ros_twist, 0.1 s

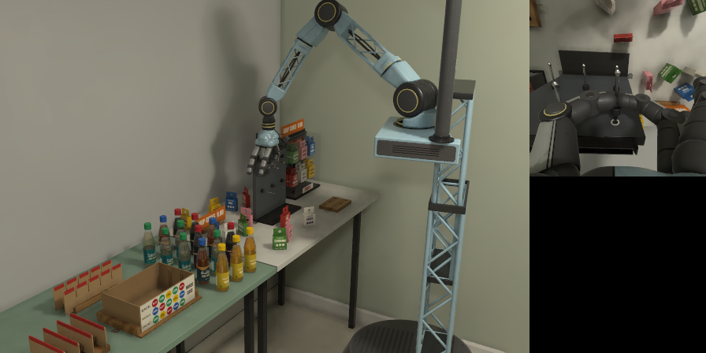R 679 -61 1058, -4 1 -100, 24 97 0, 0, tips 0 -14 158, 30 116 164, 0 8 160, -30 116 164. Base. Camera -190 2467 1901, 32 -90 -31, -94 -33 0

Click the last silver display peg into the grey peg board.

twist: {linear: {x: 0.013, y: -0.007, z: 0.003}, angular: {x: 0.00, y: 0.00, z: 0.00}}
gripper: {position: 0.001}
thumb: {thumb_x: 0.000, thumb_y: 0.000, thumb_z: 0.000}
index: {index_x: 0.000, index_y: 0.000, index_z: 0.000}
middle: {middle_x: 0.000, middle_y: 0.000, middle_z: 0.000}
ring: {ring_x: 0.000, ring_y: 0.000, ring_z: 0.000}
cmd_vel: {linear: {x: 0.000, y: 0.000}, angular: {z: 0.00}}
